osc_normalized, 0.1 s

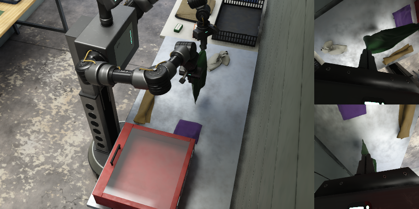R 500 15 282, -1 27 -96, -100 -3 0, 2. L 506 224 346, 13 -10 -99, -60 -80 0, 2. Base. Camera 798 -1168 1545, -25 59 -77, 93 36 -3

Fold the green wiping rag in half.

[0.014, -0.024, 0.029, -0.066, -0.002, -0.001, 0.94, -0.001, -0.006, -0.034, -0.005, -0.002, -0.004, 1.00, 0.000, 0.000, 0.000]
